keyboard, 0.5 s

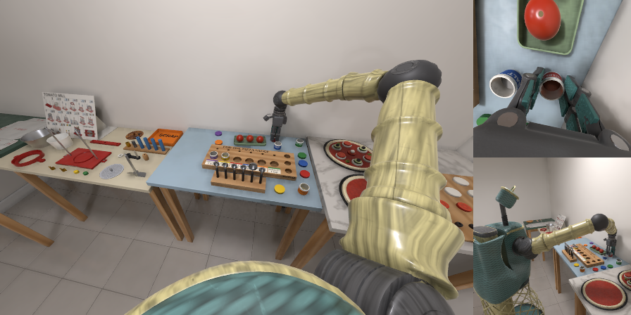R 238 551 832, 0 100 0, 18 0 98, 39. Base. Head -24 41. Camera 591, 0 66 75, 100 0 0

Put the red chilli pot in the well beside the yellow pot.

> a47 r58 s41 x4
